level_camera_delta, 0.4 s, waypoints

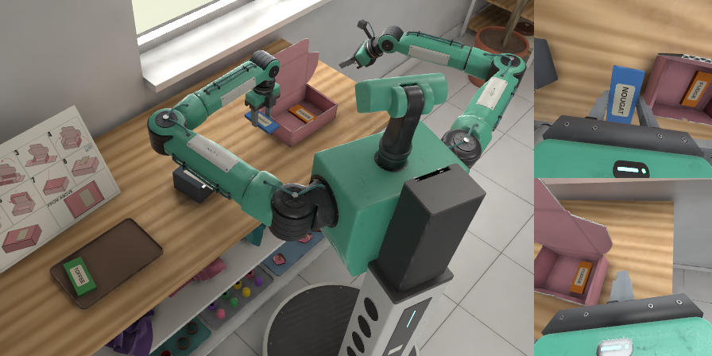R 332 1136 1598, -62 72 30, 44 0 90, 0. L 43 1162 1318, 0 100 0, 72 0 70, 49. Base. Camera 1293, 4 74 67, 100 -5 0

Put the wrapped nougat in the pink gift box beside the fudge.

R501500500500500500501 L609517614500500500490 B500500500
